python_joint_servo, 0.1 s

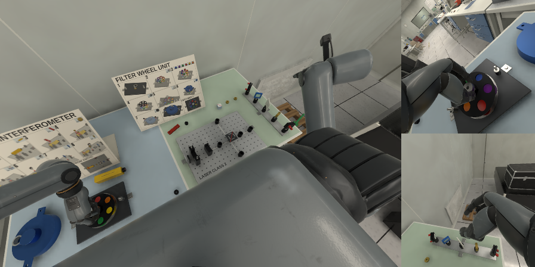R joints -24 28 44 134 17 -83 86, 336 -624 319, 64 -5 -77, -9 -100 -1, 19, tips 17 22 123, 26 71 125, 6 44 75, -13 40 66. L joints 61 84 -98 124 97 -80 -141, 309 343 63, 1 0 -100, 99 -15 1, 20, tips 17 -28 123, 25 -64 124, 6 -66 124, -13 -41 59. Torso joints 795. Base. Head -28 60. Camera 109 -32 672, 44 -23 -87, -47 -88 0
right.servo_j([-0.420, 0.485, 0.775, 2.347, 0.290, -1.451, 1.507])
right.gripper.move(0.019)
right.move_thumb(0.017, 0.022, 0.123)
right.move_index(0.026, 0.071, 0.125)
right.move_middle(0.006, 0.044, 0.075)
right.move_ring(-0.013, 0.040, 0.066)
left.servo_j([1.062, 1.462, -1.717, 2.156, 1.685, -1.393, -2.459])
left.gripper.move(0.020)
left.move_thumb(0.017, -0.028, 0.123)
left.move_index(0.025, -0.064, 0.124)
left.move_middle(0.006, -0.066, 0.124)
left.move_ring(-0.013, -0.041, 0.059)
torso.move(0.795)
base.move(0.000, 0.000, 0.000)
head.move(-0.493, 1.053)

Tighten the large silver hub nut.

right.servo_j([-0.422, 0.481, 0.774, 2.349, 0.288, -1.448, 1.507])
right.move_index(0.025, 0.071, 0.125)
left.servo_j([1.091, 1.425, -1.805, 2.248, 1.437, -1.472, -2.638])
left.gripper.move(0.005)
left.move_thumb(0.018, -0.045, 0.118)
left.move_index(0.025, -0.059, 0.122)
left.move_middle(0.006, -0.056, 0.121)
left.move_ring(-0.013, -0.042, 0.058)
torso.move(0.796)
